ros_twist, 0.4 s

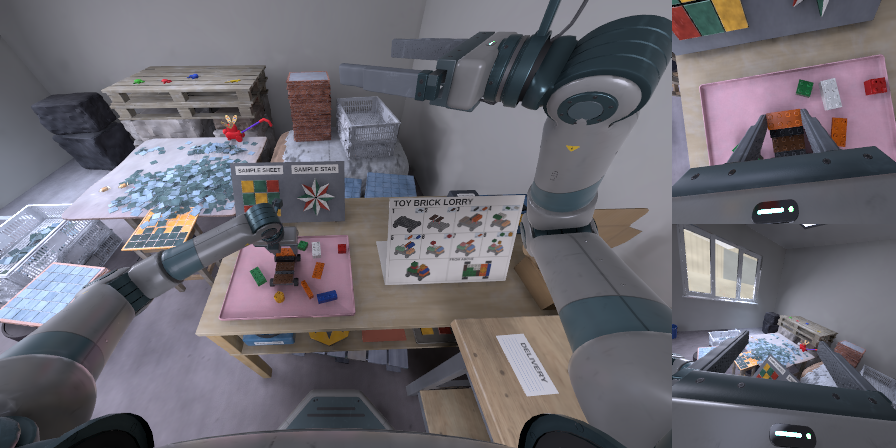R 552 -61 630, 64 76 -7, 77 -64 9, 128. L 602 180 69, 34 1 -94, 3 -100 0, 62. Head 0 47. Camera 135 0 712, 68 0 -73, 0 -100 0

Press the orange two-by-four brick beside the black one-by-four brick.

right_twist: {linear: {x: 0.000, y: 0.000, z: 0.000}, angular: {x: 0.00, y: 0.00, z: 0.00}}
right_gripper: {position: 0.128}
left_twist: {linear: {x: 0.000, y: -0.005, z: -0.004}, angular: {x: 0.00, y: 0.00, z: 0.00}}
left_gripper: {position: 0.052}
head: {pan: 0.00, tilt: 0.00}
